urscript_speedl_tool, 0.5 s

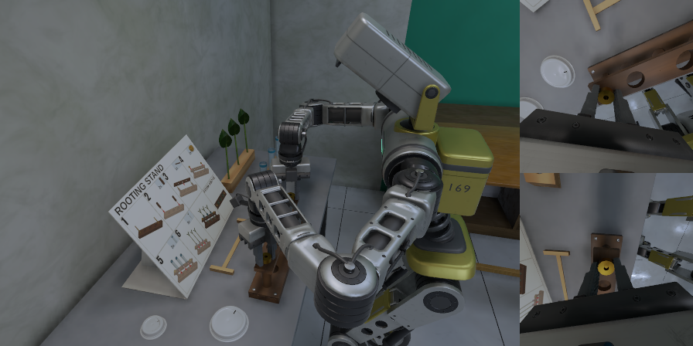R 68 603 858, 1 100 -1, 100 -1 0, 26. L -13 606 603, 0 100 0, 81 0 59, 26. Base. Camera 722, -2 52 86, 100 4 0

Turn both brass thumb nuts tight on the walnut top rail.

speedl(in_tool([0.000, 0.000, 0.001, 0.00, 0.00, 0.01]), a=5) # right
rq_move(168) # right
speedl(in_tool([-0.001, -0.001, 0.000, 0.00, 0.00, 0.01]), a=5) # left
rq_move(168) # left
set_base([0.001, 0.000, 0.000])
